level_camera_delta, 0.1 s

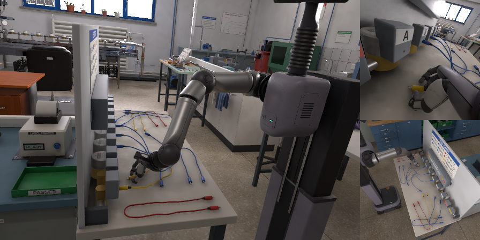R -122 503 776, -51 85 -14, -26 0 97, 12, tips 13 21 91, 15 56 92, 5 36 59, -8 34 52. Base. Camera 1352, 3 32 95, 99 -10 0

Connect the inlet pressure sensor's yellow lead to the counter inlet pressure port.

R500500501500500500498t501502500i499500500m500500503r500500502 B500500500
